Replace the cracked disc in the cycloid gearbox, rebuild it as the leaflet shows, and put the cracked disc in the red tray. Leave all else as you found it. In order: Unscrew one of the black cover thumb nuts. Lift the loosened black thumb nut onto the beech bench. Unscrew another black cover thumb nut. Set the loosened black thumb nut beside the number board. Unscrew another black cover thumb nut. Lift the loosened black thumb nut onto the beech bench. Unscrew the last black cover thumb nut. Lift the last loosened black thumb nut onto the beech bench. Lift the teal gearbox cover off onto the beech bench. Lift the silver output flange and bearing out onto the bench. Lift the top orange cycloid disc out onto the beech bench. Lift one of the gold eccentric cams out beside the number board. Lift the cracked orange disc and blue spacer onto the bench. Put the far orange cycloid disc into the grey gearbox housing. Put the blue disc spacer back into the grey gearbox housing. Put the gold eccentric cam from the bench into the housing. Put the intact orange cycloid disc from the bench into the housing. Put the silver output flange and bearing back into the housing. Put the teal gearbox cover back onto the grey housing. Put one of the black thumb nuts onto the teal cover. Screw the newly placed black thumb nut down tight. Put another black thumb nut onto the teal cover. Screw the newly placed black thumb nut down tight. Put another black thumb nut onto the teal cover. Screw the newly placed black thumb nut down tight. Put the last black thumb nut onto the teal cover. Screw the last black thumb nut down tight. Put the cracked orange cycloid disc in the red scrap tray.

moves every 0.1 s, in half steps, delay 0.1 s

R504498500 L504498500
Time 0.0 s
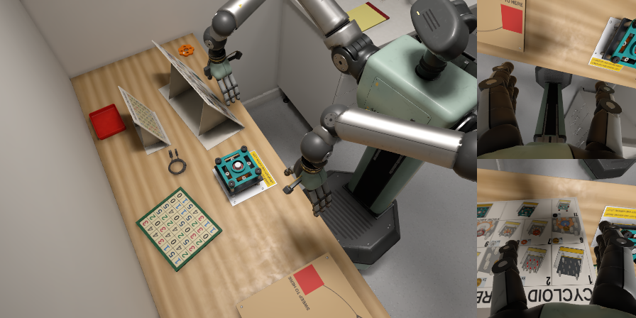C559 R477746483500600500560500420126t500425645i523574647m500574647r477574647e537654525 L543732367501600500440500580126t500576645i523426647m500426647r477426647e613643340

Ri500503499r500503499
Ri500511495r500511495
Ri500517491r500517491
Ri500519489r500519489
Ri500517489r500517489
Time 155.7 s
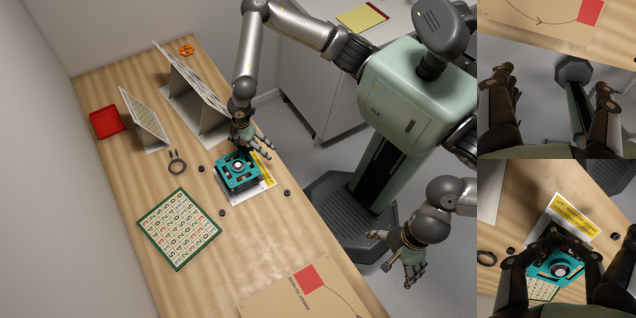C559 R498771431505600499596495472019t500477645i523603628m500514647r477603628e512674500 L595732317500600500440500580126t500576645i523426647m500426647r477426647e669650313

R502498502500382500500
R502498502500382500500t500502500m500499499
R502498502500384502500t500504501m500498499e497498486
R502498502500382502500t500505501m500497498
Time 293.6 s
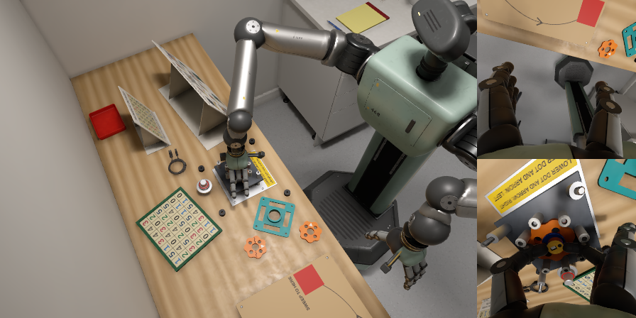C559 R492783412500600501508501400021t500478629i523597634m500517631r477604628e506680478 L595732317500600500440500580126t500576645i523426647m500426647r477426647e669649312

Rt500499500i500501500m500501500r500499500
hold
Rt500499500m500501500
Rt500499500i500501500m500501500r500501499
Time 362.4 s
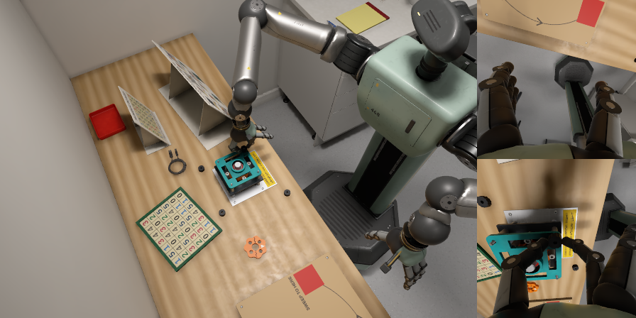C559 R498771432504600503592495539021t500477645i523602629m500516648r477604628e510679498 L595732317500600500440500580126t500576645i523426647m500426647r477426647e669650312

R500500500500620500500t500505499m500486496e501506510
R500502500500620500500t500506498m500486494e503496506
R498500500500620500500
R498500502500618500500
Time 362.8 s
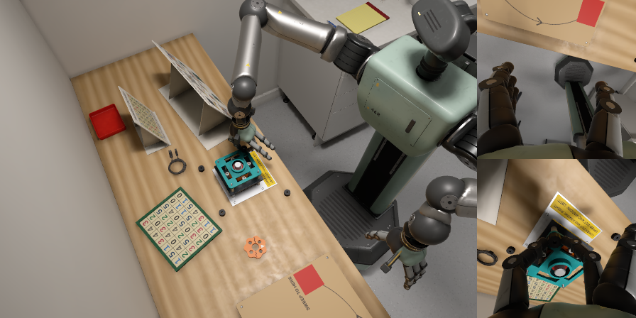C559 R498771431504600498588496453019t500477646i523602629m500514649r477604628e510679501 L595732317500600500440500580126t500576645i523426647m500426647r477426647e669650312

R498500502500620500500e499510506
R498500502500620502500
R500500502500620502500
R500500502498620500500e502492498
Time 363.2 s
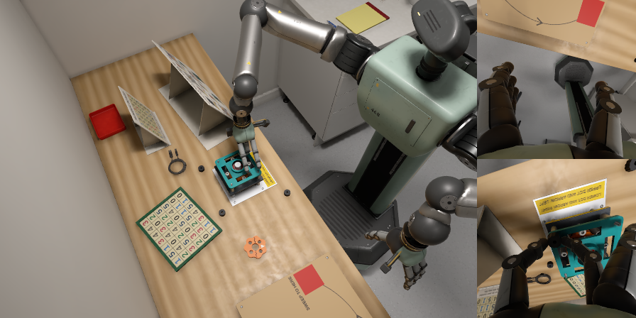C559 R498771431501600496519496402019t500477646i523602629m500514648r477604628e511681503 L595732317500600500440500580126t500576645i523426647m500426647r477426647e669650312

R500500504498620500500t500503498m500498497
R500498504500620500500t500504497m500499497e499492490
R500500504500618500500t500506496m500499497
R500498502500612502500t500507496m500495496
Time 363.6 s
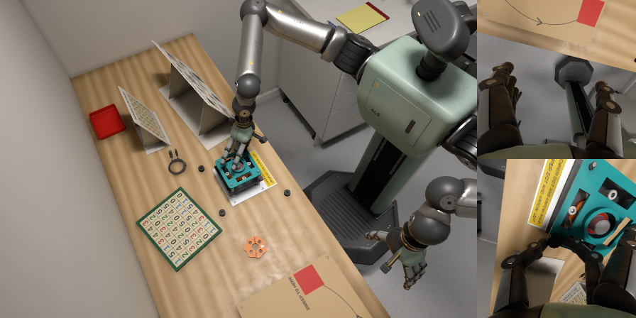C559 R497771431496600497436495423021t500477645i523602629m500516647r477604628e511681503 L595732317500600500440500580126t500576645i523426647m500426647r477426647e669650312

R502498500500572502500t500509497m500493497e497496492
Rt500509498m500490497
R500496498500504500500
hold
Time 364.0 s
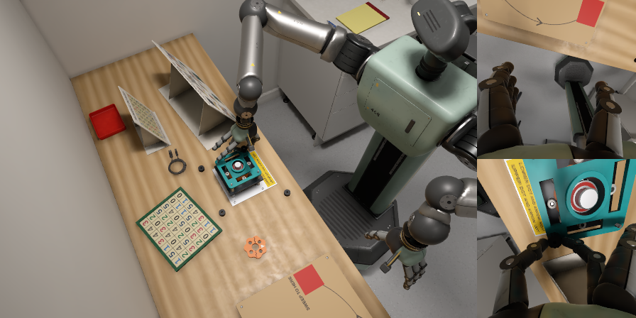C559 R497771432494600499406494467020t500478644i523602629m500516646r477604628e510680502 L594732317500600500440500580126t500576645i523426647m500426647r477426647e669650312

Rt500502501m500495501
Rm500496501
Rt500501500i500501500m500499500
R502498500498492500500t500501499i500501500m500500499
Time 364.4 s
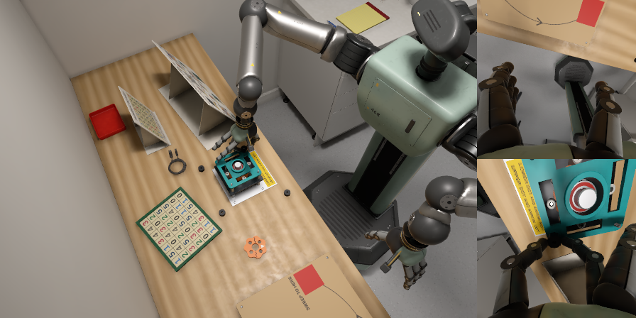C559 R497771432494600500406494467021t500476646i523602629m500515648r477604628e510680502 L595732317500600500440500580126t500576645i523426647m500426647r477426647e669650312

R502498500500452500500t500501499m500501499
R502496498500412500500t500500499m500501499
R504494498500392500500t500499499i500499501m500502499e504494504
R504492500500390500500t500498499m500504499
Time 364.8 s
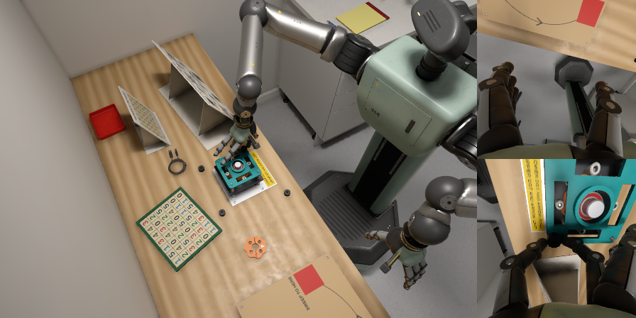C559 R497771431495600497422495437023t500475645i523603629m500516647r477604628e510681503 L595732317500600500440500580126t500576645i523426647m500426647r477426647e669650312

R504494502500388500500t500495499m500508500
R502496502500388500500t500495500m500508500r500499501e501494494
R504498500502390500500t500497500
R504498500502390500500t500500501e499486488
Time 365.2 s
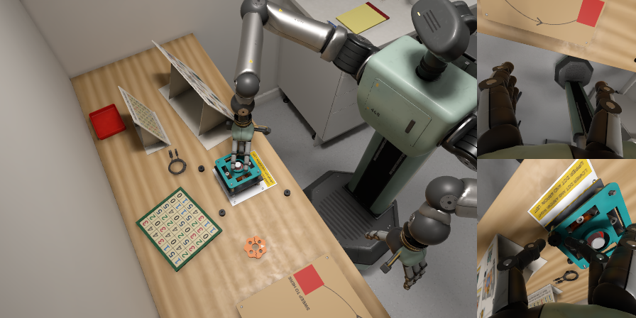C559 R497770431499600495494495400033t500472644i523602629m500522646r477604628e511679504 L595732317500600500440500580126t500576645i523426647m500426647r477426647e669650312

R504500502500390500500m500502500
R504498502500388500500
R504498502500388500500t500501500e500484482
R502498502500390500500
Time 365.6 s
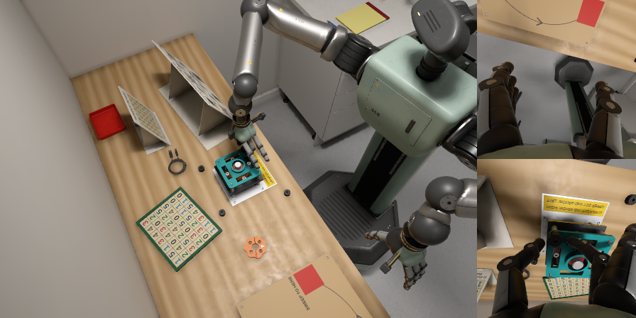C559 R498770431503600497570496429037t500472645i523602629m500526646r477603629e511677502 L595732317500600500440500580126t500576645i523426647m500426647r477426647e669650312

R502498502500388500500
R504498502502390500500e500480480
R502498502500388500500
R502498502500388500500
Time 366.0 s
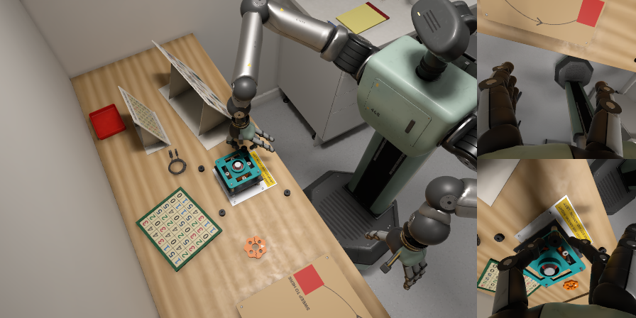C559 R498770432505600501600495503036t500472645i523602629m500526646r477603629e511674499 L595732317500600500440500580126t500576645i523426647m500426647r477426647e669650312

R502500502500388500500e502482480
R502498502500388502500
R500498502500388500500
R500498502500390500500
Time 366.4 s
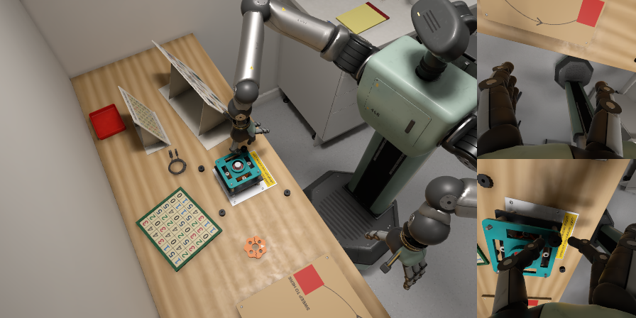C559 R498770432503600504564495577036t500472645i523602629m500526646r477603629e512670495 L595732317500600500440500580126t500576645i523426647m500426647r477426647e669650312

R500498502500390500500e499500494
R502498502500388500500
R500500500500386500500
R500502500500390502500e498506502
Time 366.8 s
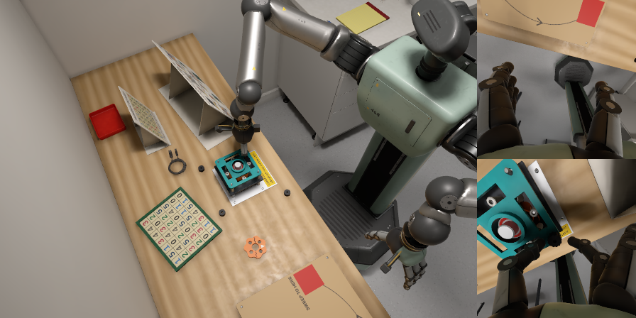C559 R497770432499600506486494599036t500472645i523602629m500526646r477603629e512669495 L595732317500600500440500580126t500576645i523426647m500426647r477426647e669650312

R500504500500388502500
R500504500500396500500
R500500500500436500500
hold
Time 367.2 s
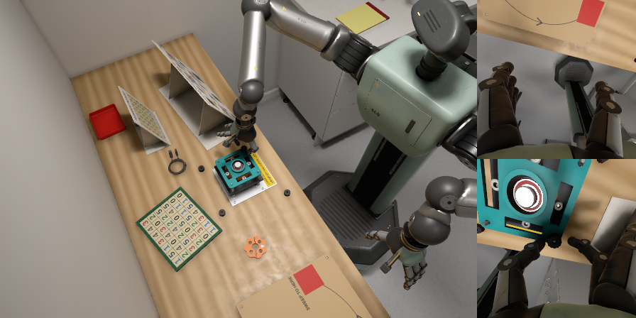C559 R497771432495600504419494559036t500472645i523602629m500526646r477603629e512669496 L595732317500600500440500580126t500576645i523426647m500426647r477426647e669650312

hold
R502498502500500500500
hold
hold
Rt500507500i500501499m500490500r500501499
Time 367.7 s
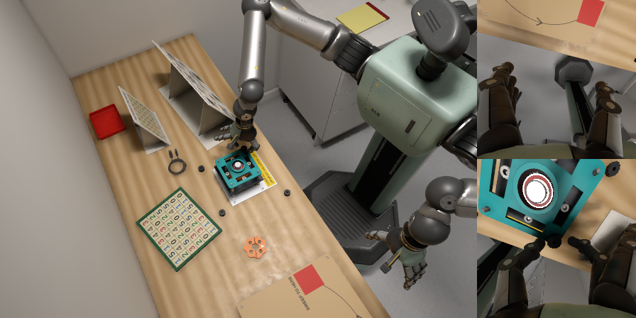C559 R497771432495600503413494549036t500472645i523602629m500526646r477603629e512669496 L595732317500600500440500580126t500576645i523426647m500426647r477426647e669650312

Rm500488501
Rm500488500
Rt500504500
R502500500t500506499
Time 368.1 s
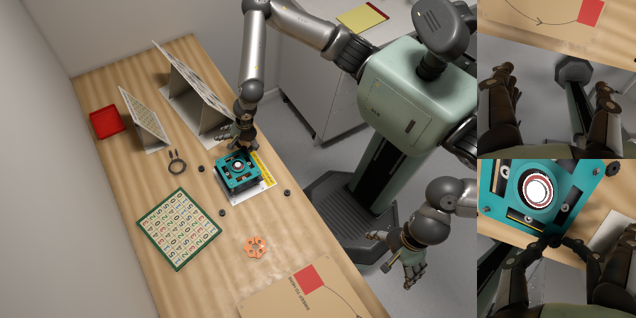C559 R497771432495600503413494549022t500477645i523602630m500516647r477604628e512669496 L595732317500600500440500580126t500576645i523426647m500426647r477426647e669650312

Rt500508498m500494499
Rt500509498m500492499
Rt500510497m500490497
Rm500487496
Rt500510496m500485494
Rm500484493
hold
R502498502500508500500
R504498502500546500500
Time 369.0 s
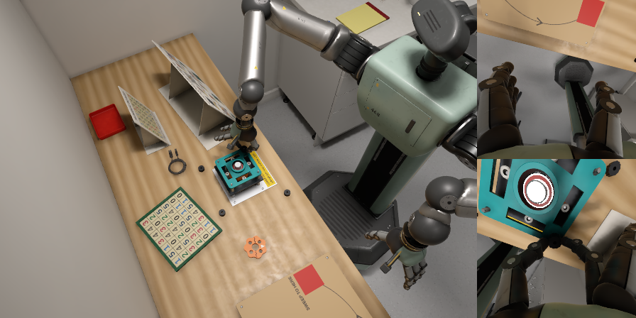C559 R497771432495600503414494550019t500478645i523602630m500514647r477604628e512669496 L595732317500600500440500580126t500576645i523426647m500426647r477426647e669650312

R504498504500588500500
R506498505500608500500
R506498503500612500500e495508491
R504500502500612500500
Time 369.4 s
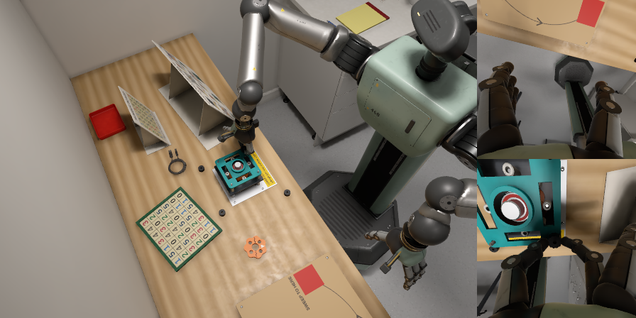C559 R497771432497600506460494591019t500478645i523602630m500515647r477604628e511671496 L594732317500600500440500580126t500576645i523426647m500426647r477426647e669650312

R504498502500612500500
R506498503500612500500e496512502
R504498500500612500500
R504498500500612502500
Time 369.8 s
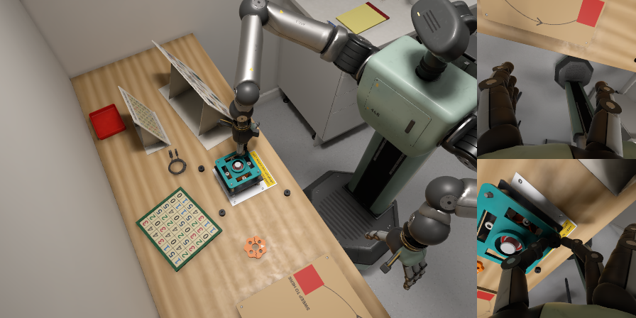C559 R498771432502600506542494591019t500478645i523602630m500514647r477604628e511674496 L594732317500600500440500580126t500576645i523426647m500426647r477426647e669650312

R504498500500610502500e497514508
R504498500500612500500
R502498500498612500500
R502498500498610500500e501512512
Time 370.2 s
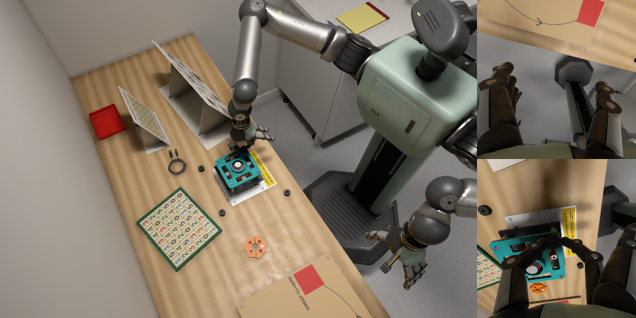C559 R498771432505600503595495530019t500478645i523602630m500514647r477604628e510677498 L595732317500600500440500580126t500576645i523426647m500426647r477426647e669650312

R502498500500612500500
R500498500500614500500
R500498500500612500500
R500498500500612500500t500501500m500498499e501506510
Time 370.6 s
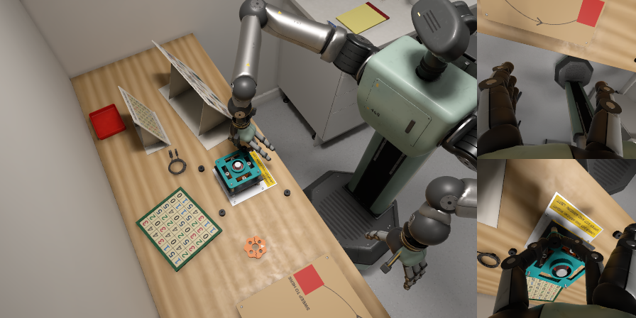C559 R498771431504600498586495450019t500478645i523602630m500515647r477604628e510680502 L595732317500600500440500580126t500576645i523426647m500426647r477426647e669650312

R500498500500612502500t500502500m500496499
R500498500500612502500m500494498e502494502
R500498500500610500500t500504500m500490497e502490500
R500498502498610500500t500505499m500488496
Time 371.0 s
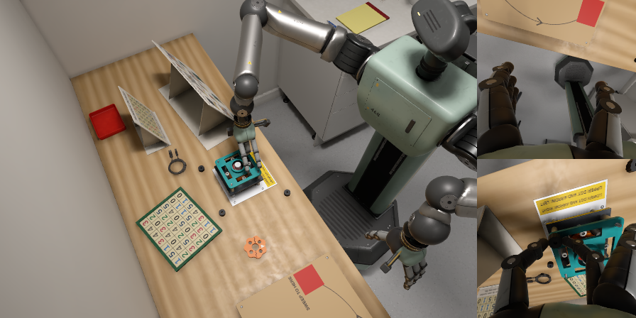C559 R498771431500600496521496402021t500478645i523602630m500516647r477604628e511681504 L595732317500600500440500580126t500576645i523426647m500426647r477426647e669650312

R500498502498612500500t500506499m500485495e500502500
R498500504500614500500
R500500504500612500500e497494486
R502500504500610500500t500502499m500497499e499486488
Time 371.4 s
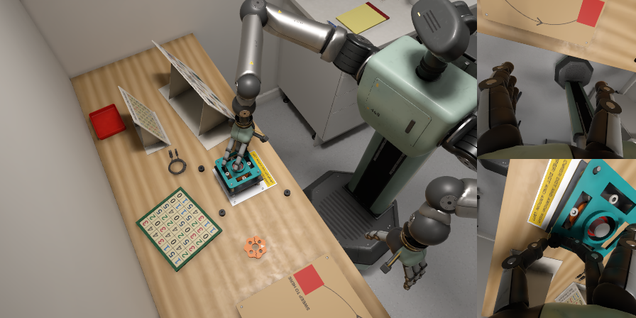C559 R497771431496600497442495419020t500477646i523602630m500515647r477604628e511681504 L595732317500600500440500580126t500576645i523426647m500426647r477426647e669650312

R504498502500606500500t500504497m500495498
R504498502500568500500t500505496m500493497
Rt500506496m500490496
Rt500507497m500487495
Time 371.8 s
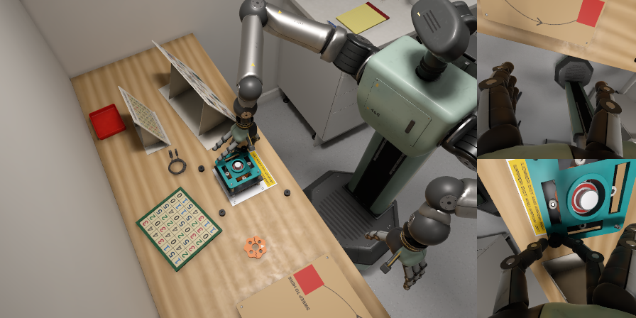C559 R497771432495600499406495466021t500478644i523602630m500516647r477604628e510680502 L595732317500600500440500580126t500576645i523426647m500426647r477426647e669650312

Rt500508498m500485494
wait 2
Rt500501500i500501499m500499500
Rt500500499i500501500m500500501
Rt500499500m500501500
hold
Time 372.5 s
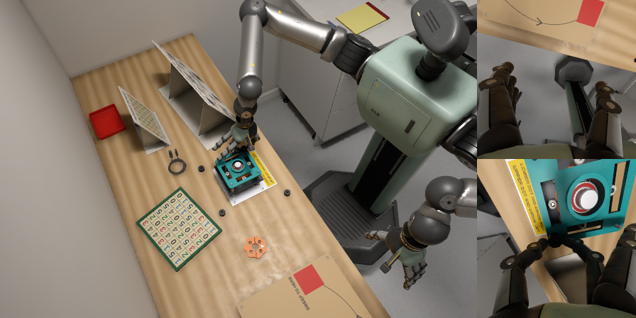C559 R497771432495600499406495466022t500477644i523602630m500517648r477604628e510680502 L595732317500600500440500580126t500576645i523426647m500426647r477426647e669650312

Rt500499500i500499501m500500499
R502494500t500498500i500501500m500500499
R502478500500494500500t500494500m500505499
R504460498500482500500t500493500m500510499r500499501e506476497
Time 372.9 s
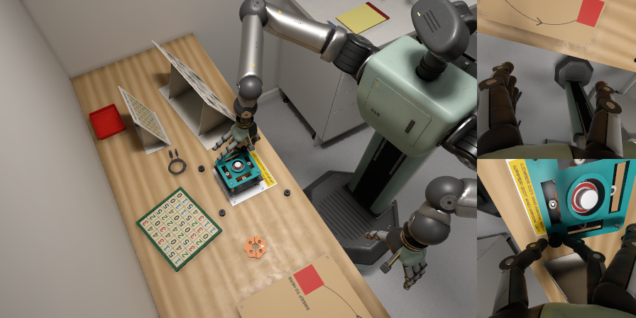C559 R497771432495600499406495466024t500476644i523602630m500518647r477604628e510680502 L595732317500600500440500580126t500576645i523426647m500426647r477426647e669650312

R513448491502454500500m500508500e513450487
R524448482504426500500t500498500m500505500e512446477
R537460469506412499500e505460466
R548480462506408499500t500502501i500502498e498472456
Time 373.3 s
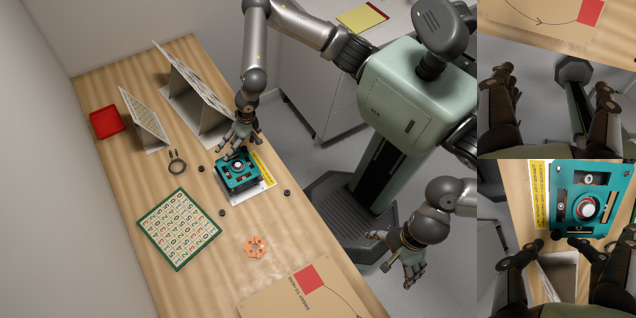C559 R499761429495600499422495438038t500470644i523601631m500526647r477603628e513671500 L595732317500600500440500580126t500576645i523426647m500426647r477426647e669650312

R550498458504408496500e496480451
R550508458504410496500e495484447
R552516459502410496500t500501500e495488445
R550520458502410496500e495492445
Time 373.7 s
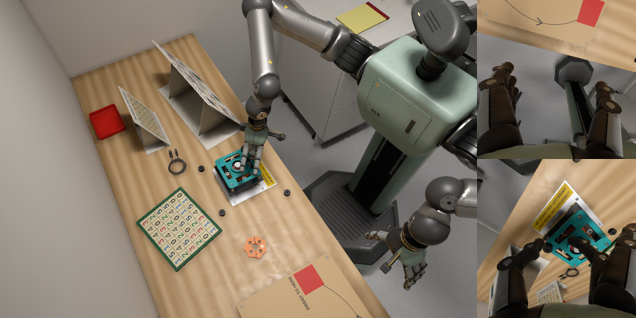C559 R510760421497600501479500402037t500472645i523601631m500526647r477603629e512666491 L595732317500600500440500580126t500576645i523426647m500426647r477426647e669650312

R548524462502410498500e495496443
R548528462500408496500e493506443
R546530462500408496500e493510445
R544532464500410496500
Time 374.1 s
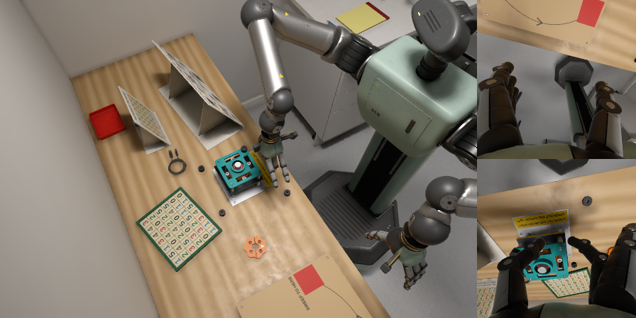C559 R520765412499600502546502411037t500472645i523601631m500526647r477603629e511665478 L595732317500600500440500580126t500576645i523426647m500426647r477426647e669649312

R544534464498410496500
R543540466498410496500
R541544468498408496500e504510438
R537546471498408496500e506510438
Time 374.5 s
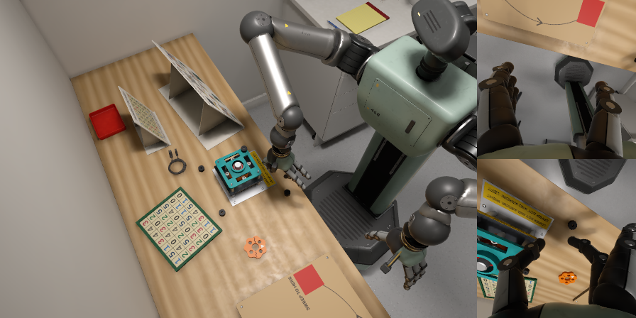C559 R529773403501600502592500460037t500472645i523601631m500526647r477603629e511668466 L595732317500600500440500580126t500576645i523426647m500426647r477426647e669650312

R532550475499408494500e503516444
R526552480497414494500e502522452
R517550488496432496500
R509542495496456498500
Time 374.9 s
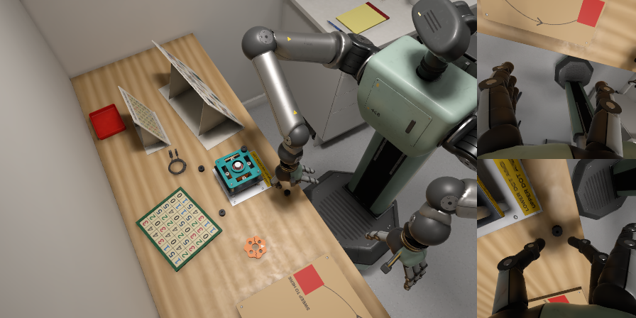C559 R536784397504600504596495527037t500472645i523601631m500526647r477603629e512671453 L595732316500600500440500580126t500576645i523426647m500426647r477426647e669649312

R502522500498480500500
hold
hold
R502498502
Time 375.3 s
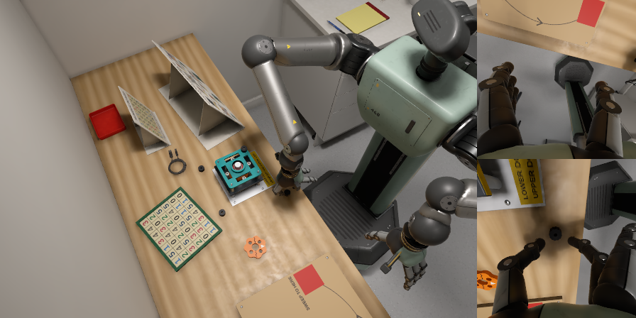C559 R537790397504600504589495546037t500472645i523601631m500526647r477603629e512674450 L595732317500600500440500580126t500576645i523426647m500426647r477426647e669650312

hold
R502504502
R501514506
R501524506
R502528504
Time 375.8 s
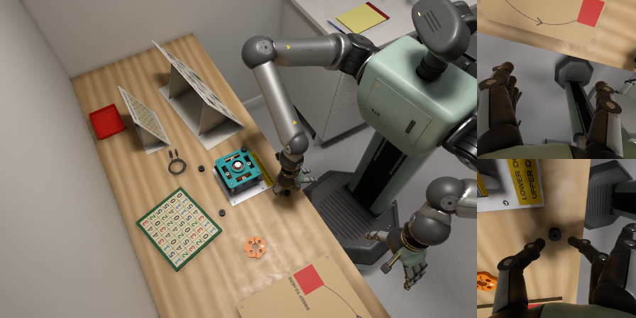C559 R537792397504600503589495546037t500472645i523601631m500526647r477603629e512675450 L595732316500600500440500580126t500576645i523426647m500426647r477426647e669650312

R502522504
hold
hold
R502500502
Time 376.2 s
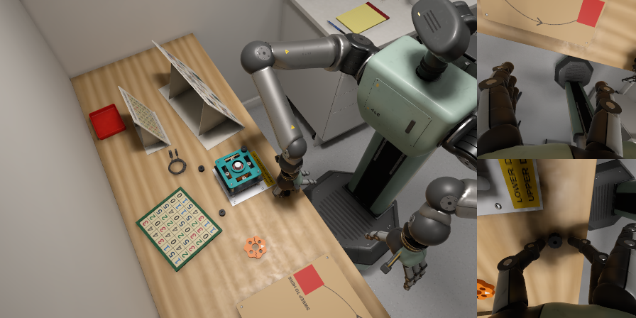C559 R537796397504600503589495546036t500472645i523601631m500526647r477603629e511678449 L595732316500600500440500580126t500576645i523426647m500426647r477426647e669650312

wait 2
Rm500496500r500501499
Rt500508500m500497501
Rt500507500m500497501
Rm500496501
Rt500504500m500495500
